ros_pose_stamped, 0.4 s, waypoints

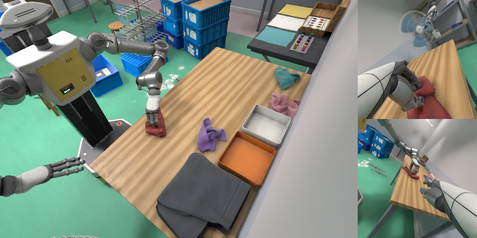R 509 -350 920, 7 20 -98, 32 92 21, 39, tips 30 105 101, 29 155 104, 5 166 110, -18 153 110. L 564 117 829, 17 -24 -96, -54 79 -29, 21, tips 15 -31 134, 25 -68 136, 7 -69 135, -11 -68 131. Base. Camera 1083 -253 1601, -42 47 -78, 80 60 -7
right_pose: {position: {x: 0.5092, y: -0.3496, z: 0.9197}, orientation: {x: 0.165, y: 0.981, z: 0.104, w: 0.018}}
right_gripper: {position: 0.0392}
right_thumb: {thumb_x: 0.0304, thumb_y: 0.1047, thumb_z: 0.1011}
right_index: {index_x: 0.0287, index_y: 0.1546, index_z: 0.1044}
right_middle: {middle_x: 0.0049, middle_y: 0.1656, middle_z: 0.1096}
right_ring: {ring_x: -0.0184, ring_y: 0.1529, ring_z: 0.1099}
left_pose: {position: {x: 0.5642, y: 0.1166, z: 0.8286}, orientation: {x: -0.293, y: 0.944, z: -0.141, w: 0.046}}
left_gripper: {position: 0.0208}
left_thumb: {thumb_x: 0.0154, thumb_y: -0.0315, thumb_z: 0.1342}
left_index: {index_x: 0.0249, index_y: -0.0676, index_z: 0.1356}
left_middle: {middle_x: 0.0065, middle_y: -0.0692, middle_z: 0.1354}
left_ring: {ring_x: -0.0109, ring_y: -0.0682, ring_z: 0.1312}
base: {forward: 0.0000, left: 0.0000, turn_left: 0.000}

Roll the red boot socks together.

right_pose: {position: {x: 0.5093, y: -0.3497, z: 0.9200}, orientation: {x: 0.165, y: 0.981, z: 0.104, w: 0.018}}
right_gripper: {position: 0.0395}
right_thumb: {thumb_x: 0.0301, thumb_y: 0.1038, thumb_z: 0.1019}
right_index: {index_x: 0.0290, index_y: 0.1546, index_z: 0.1047}
right_middle: {middle_x: 0.0049, middle_y: 0.1660, middle_z: 0.1092}
right_ring: {ring_x: -0.0188, ring_y: 0.1562, ring_z: 0.1055}
left_pose: {position: {x: 0.5641, y: 0.1164, z: 0.8278}, orientation: {x: -0.290, y: 0.933, z: -0.204, w: 0.066}}
left_gripper: {position: 0.0116}
left_thumb: {thumb_x: 0.0158, thumb_y: -0.0367, thumb_z: 0.1332}
left_index: {index_x: 0.0250, index_y: -0.0626, index_z: 0.1346}
left_middle: {middle_x: 0.0066, middle_y: -0.0654, middle_z: 0.1345}
left_ring: {ring_x: -0.0109, ring_y: -0.0623, ring_z: 0.1312}
base: {forward: 0.0002, left: 0.0000, turn_left: 0.000}
